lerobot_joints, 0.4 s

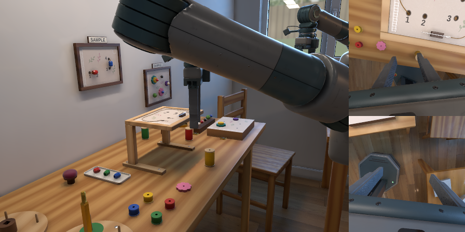R joints 129 68 -89 131 -54 107 -112, 363 -341 247, 0 0 -100, 0 -100 0, 128. L joints 132 57 -115 128 114 -86 100, 442 288 166, 0 0 -100, 57 -82 0, 56. Torso joints 554. Base. Camera -62 858 380, 70 -67 -25, -70 -72 -3
{"right_j1.pos": 128.7, "right_j2.pos": 68.0, "right_j3.pos": -89.3, "right_j4.pos": 130.5, "right_j5.pos": -54.0, "right_j6.pos": 107.1, "right_j7.pos": -111.7, "right_grip.pos": 100, "left_j1.pos": 132.4, "left_j2.pos": 56.9, "left_j3.pos": -114.7, "left_j4.pos": 127.9, "left_j5.pos": 114.5, "left_j6.pos": -86.0, "left_j7.pos": 100.1, "left_grip.pos": 44, "t1.pos": 554.0, "forward.pos": 0.0, "left.pos": 0.0, "turn_left.pos": 0.0}

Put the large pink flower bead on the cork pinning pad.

{"right_j1.pos": 128.7, "right_j2.pos": 67.9, "right_j3.pos": -89.3, "right_j4.pos": 130.6, "right_j5.pos": -54.1, "right_j6.pos": 107.1, "right_j7.pos": -111.6, "right_grip.pos": 100, "left_j1.pos": 130.5, "left_j2.pos": 73.9, "left_j3.pos": -120.1, "left_j4.pos": 134.5, "left_j5.pos": 103.7, "left_j6.pos": -89.0, "left_j7.pos": 91.4, "left_grip.pos": 44, "t1.pos": 554.1, "forward.pos": -0.2, "left.pos": 0.1, "turn_left.pos": 0.0}
